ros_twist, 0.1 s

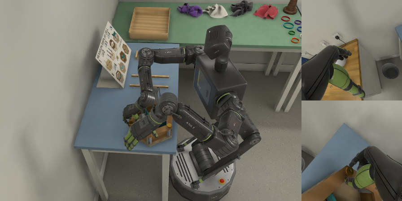R 522 1 965, 0 0 -100, 94 -34 0, 17, tips 14 24 125, 16 66 126, 7 45 69, -10 41 63, -21 40 56. L 523 342 1286, -1 0 -100, -100 0 1, 96, tips 15 12 123, 21 -106 124, 4 -106 125, -13 -107 122, -28 -104 102. Base. Camera 621 955 2207, -15 -65 -75, -97 26 -3

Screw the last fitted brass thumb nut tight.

right_twist: {linear: {x: 0.000, y: 0.000, z: 0.000}, angular: {x: 0.00, y: 0.00, z: 0.00}}
right_gripper: {position: 0.013}
right_thumb: {thumb_x: -0.060, thumb_y: 0.029, thumb_z: 0.002}
right_index: {index_x: 0.048, index_y: -0.031, index_z: 0.002}
right_middle: {middle_x: 0.000, middle_y: 0.000, middle_z: 0.000}
right_ring: {ring_x: 0.000, ring_y: 0.000, ring_z: 0.000}
right_little: {little_x: 0.000, little_y: 0.000, little_z: 0.000}
left_twist: {linear: {x: 0.000, y: 0.000, z: 0.000}, angular: {x: 0.00, y: 0.00, z: 0.00}}
left_gripper: {position: 0.096}
left_thumb: {thumb_x: 0.000, thumb_y: 0.000, thumb_z: 0.000}
left_index: {index_x: 0.000, index_y: 0.000, index_z: 0.000}
left_middle: {middle_x: 0.000, middle_y: 0.000, middle_z: 0.000}
left_ring: {ring_x: 0.000, ring_y: 0.000, ring_z: 0.000}
left_little: {little_x: 0.000, little_y: 0.000, little_z: 0.000}
cmd_vel: {linear: {x: 0.000, y: 0.000}, angular: {z: 0.00}}
